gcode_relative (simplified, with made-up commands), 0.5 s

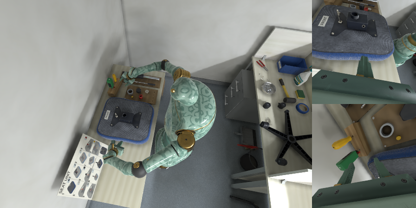R 526 -378 206, 54 -6 -84, -75 41 -51, 58. L 492 162 152, -23 -71 -67, -95 31 0, 0. Base. Camera 263 524 1517, -3 -47 -88, -100 -2 4

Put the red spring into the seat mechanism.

T1 G91 G1 X-83.4 Y15.4 Z-37.3 A-26.3 B7.2 C41.5 S57.8
T2 G91 G1 X-0.6 Y-1.3 Z-0.9 A-0.1 B0.4 C-0.5 S0.0
